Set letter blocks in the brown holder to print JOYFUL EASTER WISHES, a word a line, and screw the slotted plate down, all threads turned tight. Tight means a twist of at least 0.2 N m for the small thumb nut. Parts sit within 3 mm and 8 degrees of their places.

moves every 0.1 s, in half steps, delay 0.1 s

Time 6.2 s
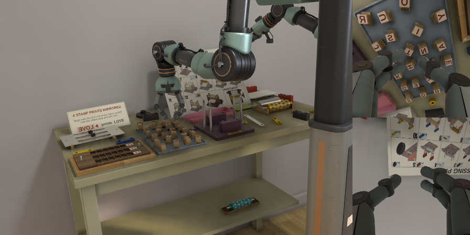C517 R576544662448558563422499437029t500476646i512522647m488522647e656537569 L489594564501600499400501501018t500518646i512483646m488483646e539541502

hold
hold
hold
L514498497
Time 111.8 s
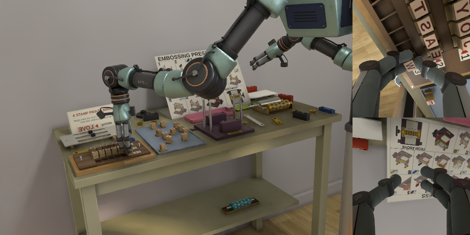C517 R586568645443558559428499431029t500476646i512522647m488522647e673561559 L453607526504600491506508599005t500513646i512494644m488487646e517547487

L502508498
hold
hold
hold
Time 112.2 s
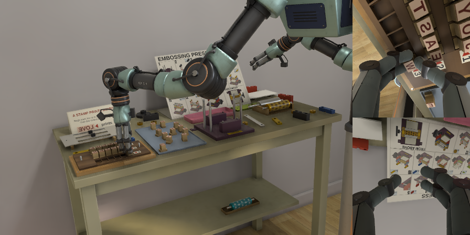C517 R586568645443558559428499431029t500476646i512522647m488522647e673561559 L453609526504600491506508599005t500513645i512494644m488487646e517547488

Lt500494498m500507498
L502496498t500498499m500502499
L502494498t500501500i500499500m500499500
L502492500t500502500i500498500m500498500
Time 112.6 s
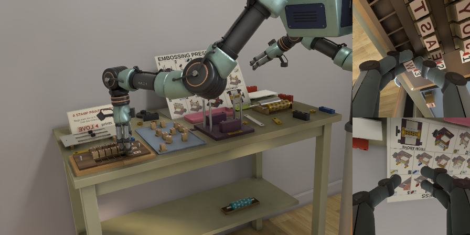C517 R586568645443558559428499431029t500476646i512522647m488522647e673561559 L453608526504600491506509599007t500513645i512494644m488485646e517547487

L504480500t500504500i500496500m500497499
L506466502i500496500
L523462515502498502500t500503500m500498500
L544464534504494502500t500502500i500494501m500500501
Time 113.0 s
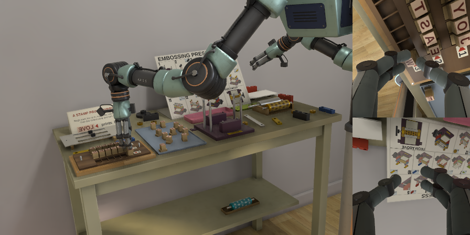C517 R586568645443558559428499431029t500476646i512522647m488522647e673561559 L455603527504600492506508600013t500517645i512490644m488483646e518547486

L571478557504492502500i500494502
L592490574506490504500i500494502
L604498585508488504500
L606500587508486504500
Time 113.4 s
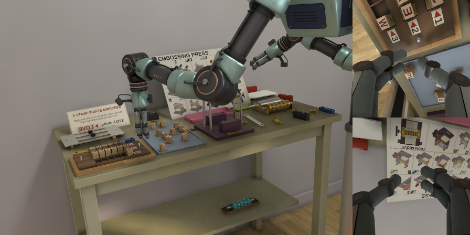C517 R586568645443558559427499431029t500476646i512522647m488522647e673561559 L475600544501600497497503600017t500518645i512484646m488483647e529555490

L592508574506488502500
L569516553504492502500i500499500
L540524532
L517524513
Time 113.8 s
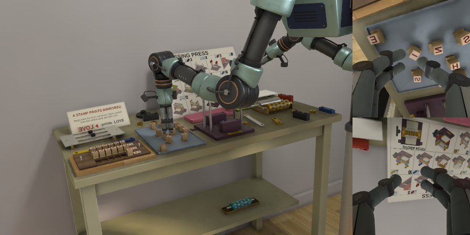C517 R586568645443558559427499431029t500476646i512522647m488522647e673561559 L487603554500600500492500600018t500518645i512483646m488483647e542561499

L504514500
L502504498
hold
hold
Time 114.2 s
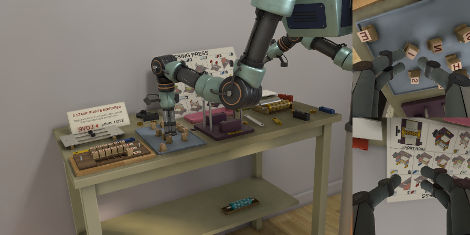C517 R586568645443558559428499431029t500476646i512522647m488522647e673561559 L488606555500600500492500600018t500518645i512483646m488483647e543561499

L502510500
L502522500
L502522500
L502516500
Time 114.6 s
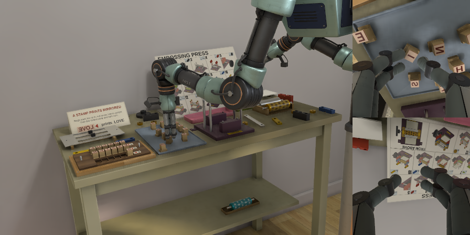C517 R586568645443558559428499431029t500476646i512522647m488522647e673561559 L488609555500600500492500600018t500518645i512483646m488483647e544561499

hold
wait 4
L500498498
hold
hold
